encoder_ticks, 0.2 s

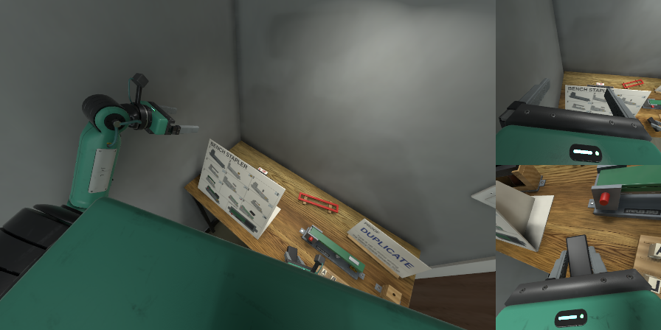R joints 6 43 -81 120 -26 -62 -84, 296 -107 57, 60 23 -77, 5 -97 -24, 41. L joints 1 42 25 137 -119 83 -4, 492 375 474, 77 -29 -57, -41 -91 -9, 110. Torso joints 893. Base. Camera 123 25 836, 57 19 -80, 32 -95 0
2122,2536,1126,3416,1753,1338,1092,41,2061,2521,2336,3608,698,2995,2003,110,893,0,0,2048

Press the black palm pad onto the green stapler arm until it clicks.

2143,2616,1121,3441,1754,1482,1104,1,2061,2521,2336,3608,698,2996,2003,110,893,0,0,2048
